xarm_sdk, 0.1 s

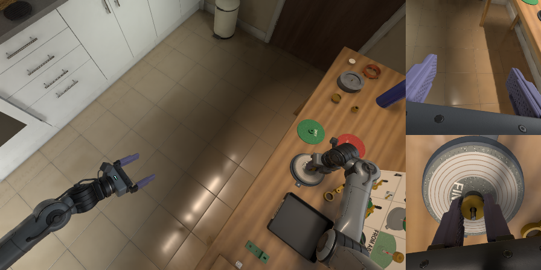R 342 -526 56, 0 0 -100, -35 -94 0, 29. L 395 191 219, 47 -73 -50, -83 -56 4, 94. Camera 216 -7 931, 37 -5 -93, -12 -99 0
right.set_servo_cartesian([341.6, -526.4, 56.1, 179.8, 0.1, -20.2])
right.set_gripper_position(261)
left.set_servo_cartesian([395.4, 191.4, 219.5, 175.4, -59.9, -52.0])
left.set_gripper_position(850)

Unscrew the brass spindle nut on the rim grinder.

right.set_servo_cartesian([342.9, -526.2, 55.9, 179.8, 0.1, -10.2])
right.set_gripper_position(397)
left.set_servo_cartesian([395.5, 192.0, 219.5, 175.5, -59.8, -52.0])
